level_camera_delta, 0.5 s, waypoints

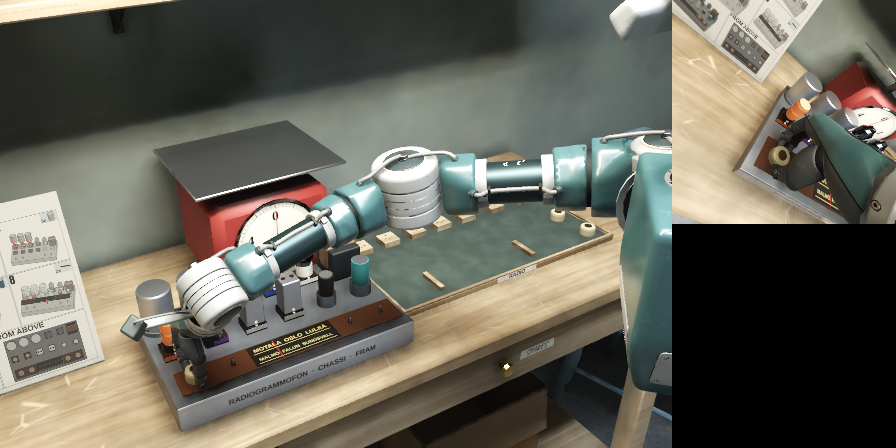R -233 700 805, 1 100 -1, -48 2 88, 24, tips 16 27 125, 24 67 126, 5 65 126, -10 43 56, -22 42 51. Base. Camera 779, -1 49 87, 100 3 0

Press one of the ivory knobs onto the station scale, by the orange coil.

R501503500500500499520t499488500i499512500m501511500r500499502l500500503 B500500500
